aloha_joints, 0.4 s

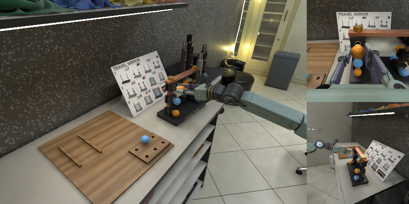R joints 95 87 -78 101 -117 30 27, 820 -387 202, 96 -12 -26, -13 -99 0, 35. Torso joints 619. Base. Camera 445 393 625, 50 -71 -50, -81 -58 1
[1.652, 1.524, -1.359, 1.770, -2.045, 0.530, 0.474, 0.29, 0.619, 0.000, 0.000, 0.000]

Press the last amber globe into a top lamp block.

[1.589, 1.516, -1.355, 1.710, -2.084, 0.532, 0.488, 0.21, 0.619, 0.000, 0.000, 0.000]
